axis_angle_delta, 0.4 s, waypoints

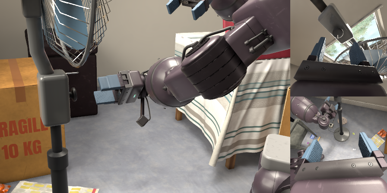R 551 -6 1004, 31 79 -52, 94 -33 6, 94. L 646 349 822, 67 74 0, -47 43 77, 62. Camera 197 1079 1140, 38 -85 -36, -91 -41 3

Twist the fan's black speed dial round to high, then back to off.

left position: 4.5 4.8 -0.3; rotation: -0.70 0.71 0.06 0.1
